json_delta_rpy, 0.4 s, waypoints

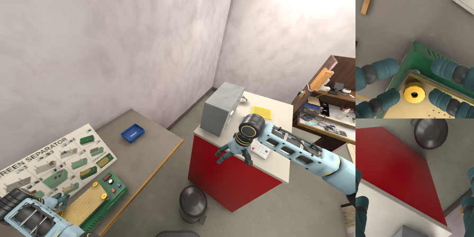R 418 -257 255, 0 0 -100, 0 100 0, 112, tips 19 -66 131, 19 66 131, -19 66 131, -19 -66 131. L 231 539 99, 1 5 -100, 99 -15 0, 28, tips 19 22 109, 19 -22 109, -19 -23 109, -19 23 109. Base. Head 0 43. Camera 136 0 776, 73 0 -68, 0 -100 0

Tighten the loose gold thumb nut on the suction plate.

{"right": {"position": {"x": -0.1, "y": -0.1, "z": 0.0}, "rotation": {"roll": 0.0, "pitch": 0.2, "yaw": 0.0}, "thumb": {"thumb_x": 0.0, "thumb_y": 0.1, "thumb_z": 0.0}, "index": {"index_x": 0.0, "index_y": -0.1, "index_z": 0.1}, "middle": {"middle_x": 0.0, "middle_y": -0.2, "middle_z": 0.1}, "ring": {"ring_x": 0.0, "ring_y": 0.1, "ring_z": 0.1}}, "left": {"position": {"x": 0.0, "y": 0.6, "z": -2.6}, "rotation": {"roll": 2.6, "pitch": -0.6, "yaw": 0.1}, "thumb": {"thumb_x": 0.0, "thumb_y": -0.6, "thumb_z": 0.1}, "index": {"index_x": 0.0, "index_y": 0.3, "index_z": 0.0}, "middle": {"middle_x": 0.0, "middle_y": -0.4, "middle_z": 0.2}, "ring": {"ring_x": 0.0, "ring_y": 0.3, "ring_z": 0.3}}, "base": {"forward": -0.2, "left": -0.2, "turn_left": 0.0}}
